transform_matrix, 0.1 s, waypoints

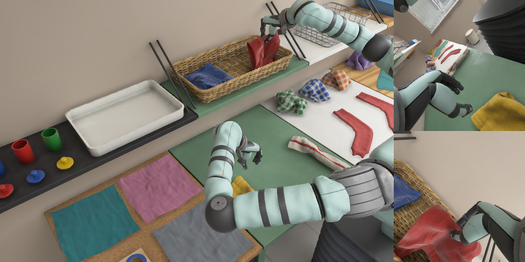R 669 -54 476, 31 1 -95, 95 3 31, 0, tips 11 27 104, 14 40 105, 4 39 106. L 447 184 162, 0 0 -100, 4 100 0, 34, tips 13 -16 104, 18 -63 106, 4 -63 106. Base. Camera -146 796 1028, 64 -42 -65, -58 -81 -4
right matrix: -0.028 0.950 0.312 0.669 1.000 0.025 0.011 -0.054 0.003 0.312 -0.950 0.476; gripper: 0.000; thumb: 0.011 0.027 0.104; index: 0.014 0.040 0.105; middle: 0.004 0.039 0.106
left matrix: -0.999 0.043 -0.002 0.447 0.043 0.999 -0.002 0.184 0.002 -0.002 -1.000 0.162; gripper: 0.034; thumb: 0.013 -0.016 0.104; index: 0.018 -0.063 0.106; middle: 0.004 -0.063 0.106
base: 0.000 0.000 0.000

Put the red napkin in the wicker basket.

right matrix: -0.028 0.948 0.317 0.678 1.000 0.026 0.011 -0.055 0.003 0.317 -0.948 0.472; thumb: 0.014 0.044 0.098; index: 0.016 0.030 0.101; middle: 0.004 0.033 0.103
left matrix: -0.999 0.039 -0.001 0.447 0.039 0.999 -0.004 0.183 0.001 -0.004 -1.000 0.162; thumb: 0.013 -0.016 0.105
base: 0.001 0.000 0.000
